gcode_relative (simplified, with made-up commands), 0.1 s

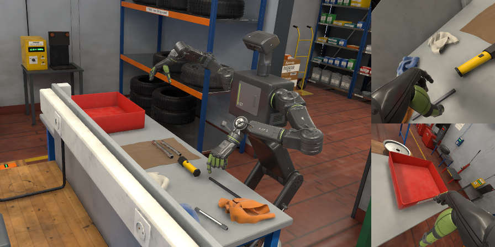R 324 -509 1135, 1 0 -100, 65 -76 0, 96, tips 15 -12 123, 21 106 124, 4 106 125, -13 107 122, -28 104 102. L 421 207 923, 0 0 -100, -100 -4 0, 42, tips 15 -7 124, 15 -85 125, 6 -44 73, -10 -40 65, -21 -39 59. Base. Camera 1355 1311 1670, -52 -77 -36, -84 53 8

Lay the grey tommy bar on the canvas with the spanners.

T2 G91 G1 X-0.6 Y5.8 Z-1.2 A0.0 B0.0 C0.0 S40.9
